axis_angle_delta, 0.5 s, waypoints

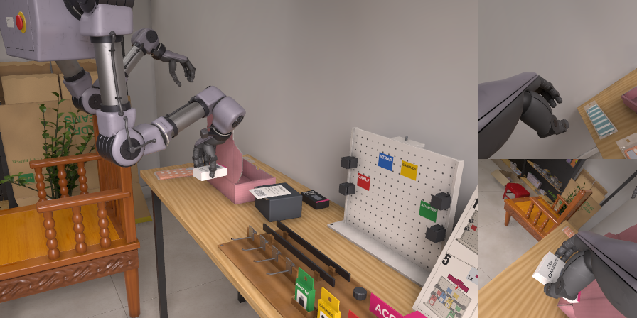R 350 -168 139, 0 0 -100, 9 100 0, 47, tips 16 14 124, 23 75 126, 5 75 125, -13 75 122, -33 72 110. L 579 235 353, 25 -10 -96, -92 29 -27, 35, tips 15 -22 124, 23 -71 125, 5 -71 125, -13 -72 122, -33 -72 109. Base. Camera -439 -1151 588, 65 69 -31, 73 -69 0

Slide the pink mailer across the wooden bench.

right position: 0.1 -0.3 0.1; rotation: -0.83 -0.56 -0.03 0.1; gripper: 3.2; thumb: 0.1 1.5 -0.2; index: -0.1 -0.9 -0.2; middle: 0.0 -0.4 -0.1; ring: 0.0 -0.2 0.0; little: -0.1 -0.1 0.0
left position: 0.1 -0.3 0.0; rotation: -0.93 -0.34 0.13 0.1; gripper: 3.4; thumb: 0.0 0.0 0.0; index: 0.0 0.0 0.1; ring: 0.0 0.0 0.0; little: 0.0 0.0 0.0
base: 0.0 -10.6 -11.9
